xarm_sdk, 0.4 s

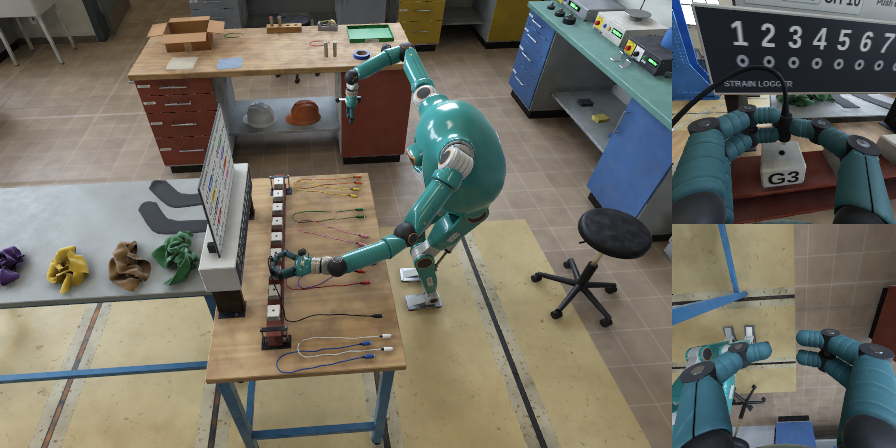R 397 -445 123, 1 0 -100, 0 -100 0, 24, tips 0 -21 129, 12 20 130, -12 20 130. L 768 521 148, 99 -14 0, -14 -99 -2, 7, tips 0 13 128, 12 -11 129, -12 -11 129. Base. Camera 592 1505 1300, -4 -71 -70, -100 7 -1
right.set_servo_cartesian([396.5, -445.3, 122.7, 179.7, -0.8, -0.1])
right.set_gripper_position(160)
right.move_thumb(0.0, -21.0, 129.1)
right.move_index(11.5, 19.9, 130.4)
right.move_middle(-11.5, 19.9, 130.4)
left.set_servo_cartesian([768.1, 521.1, 147.8, -92.9, -89.1, -94.9])
left.set_gripper_position(48)
left.move_thumb(0.0, 13.1, 127.8)
left.move_index(11.5, -11.3, 129.3)
left.move_middle(-11.5, -11.0, 129.2)
base.move(0.0, 0.0, 0.0)

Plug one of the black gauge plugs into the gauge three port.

right.set_servo_cartesian([396.6, -445.4, 122.5, 179.7, -0.8, -0.1])
right.set_gripper_position(157)
right.move_thumb(0.0, -20.9, 129.1)
left.set_servo_cartesian([766.1, 522.9, 137.9, -124.9, -89.1, -63.0])
left.set_gripper_position(0)
left.move_thumb(0.0, -3.6, 116.5)
left.move_index(11.5, 3.5, 120.9)
left.move_middle(-11.5, 3.6, 120.9)
base.move(0.2, 0.0, 0.0)
